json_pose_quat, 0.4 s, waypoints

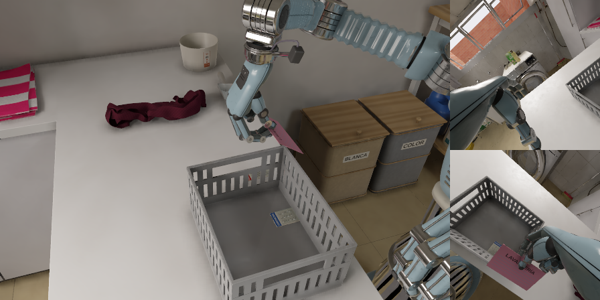R 526 -203 1035, -69 1 -72, 72 0 -69, 0, tips 16 77 125, 26 90 127, 7 91 127, -10 64 58, -22 62 51. L 495 246 1175, 0 0 -100, -100 0 0, 108, tips 16 -23 126, 25 -155 127, 6 -155 127, -11 -156 122, -28 -156 103. Camera 804 397 1523, -23 -73 -64, -96 30 0
{"right": {"position": [0.526, -0.203, 1.035], "rotation": [0.267, -0.657, -0.655, 0.260], "gripper": 0.000, "thumb": [0.016, 0.077, 0.125], "index": [0.026, 0.090, 0.127], "middle": [0.007, 0.091, 0.127], "ring": [-0.010, 0.064, 0.058], "little": [-0.022, 0.062, 0.051]}, "left": {"position": [0.495, 0.246, 1.175], "rotation": [0.002, 0.707, -0.707, -0.001], "gripper": 0.108, "thumb": [0.016, -0.023, 0.126], "index": [0.025, -0.155, 0.127], "middle": [0.006, -0.155, 0.127], "ring": [-0.011, -0.156, 0.122], "little": [-0.028, -0.156, 0.103]}}

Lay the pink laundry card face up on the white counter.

{"right": {"position": [0.517, -0.318, 1.026], "rotation": [0.270, -0.653, -0.654, 0.270], "thumb": [0.017, 0.084, 0.123], "index": [0.024, 0.086, 0.126], "middle": [0.007, 0.087, 0.125], "ring": [-0.010, 0.065, 0.058], "little": [-0.021, 0.062, 0.051]}, "left": {"position": [0.495, 0.245, 1.175], "rotation": [0.001, 0.708, -0.707, -0.001]}}
